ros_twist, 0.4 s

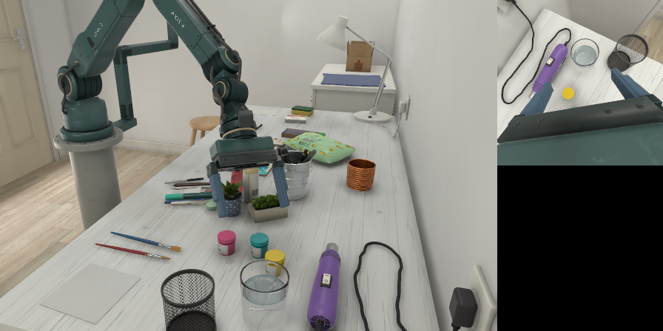R 542 -258 917, 36 -50 -79, -75 -65 7, 110. Camera 701 -831 1246, -26 88 -39, 96 28 0

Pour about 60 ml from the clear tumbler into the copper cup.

twist: {linear: {x: 0.020, y: -0.067, z: -0.093}, angular: {x: -0.18, y: -0.30, z: -0.40}}
gripper: {position: 0.110}
